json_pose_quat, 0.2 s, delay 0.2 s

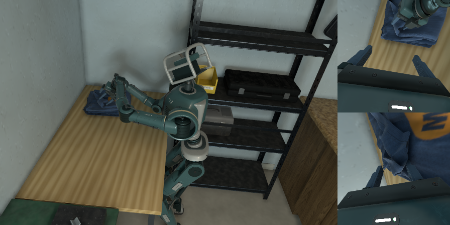R 621 -364 894, 71 13 -69, -68 -12 -72, 60. L 543 -213 1043, 45 -44 -78, -89 -13 -44, 110. Base. Camera 136 1404 2025, -1 -83 -55, -99 -5 9
{"right": {"position": [0.621, -0.364, 0.894], "rotation": [0.301, -0.706, 0.589, -0.251], "gripper": 0.060}, "left": {"position": [0.543, -0.213, 1.043], "rotation": [0.002, -0.675, 0.659, -0.332], "gripper": 0.110}, "base": [0.000, 0.000, 0.000]}

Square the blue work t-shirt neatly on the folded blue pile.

{"right": {"position": [0.625, -0.374, 0.893], "rotation": [0.301, -0.706, 0.589, -0.252]}, "left": {"rotation": [0.002, -0.674, 0.659, -0.333]}}
